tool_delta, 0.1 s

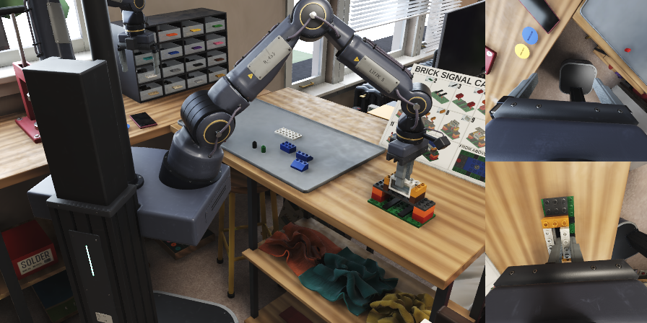R 401 602 979, 1 100 0, -78 1 -62, 14. L -359 431 1465, 0 100 0, 96 0 -29, 110. Base. Camera 700, -1 48 88, 100 3 0

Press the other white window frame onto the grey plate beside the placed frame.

R500500504500500500486 L500500500500500500500 B500500500
